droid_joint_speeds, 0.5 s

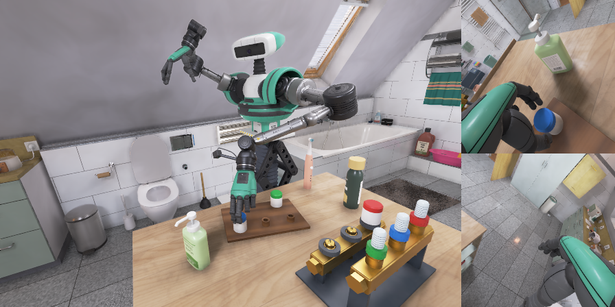R joints 121 18 -78 92 -96 100 -108, 429 31 1396, 0 0 -100, 100 0 0, 96, tips 15 -12 123, 21 106 124, 4 106 125, -13 107 122, -28 104 102. L joints 27 87 -50 114 37 -67 94, 412 461 982, 1 -1 -100, -64 -76 0, 51, tips 15 -14 124, 24 -80 126, 7 -80 125, -10 -41 66, -21 -39 60. Torso joints 398. Base. Camera 678 972 1393, -41 -85 -34, -89 46 -7

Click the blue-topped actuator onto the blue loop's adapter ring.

[0.00, 0.00, 0.00, 0.00, 0.00, 0.00, 0.00, 0.00, 0.000, 0.000, 0.000, 0.000, 0.000, 0.000, 0.000, 0.000, 0.000, 0.000, 0.000, 0.000, 0.000, 0.000, 0.000, -0.02, -0.04, -0.02, -0.04, -0.04, 0.02, 0.02, 0.76, 0.004, -0.047, -0.010, -0.002, 0.030, -0.005, -0.002, 0.028, -0.006, 0.000, 0.000, -0.004, 0.000, 0.000, -0.002, 0.000, 0.000, 0.000, 0.000]
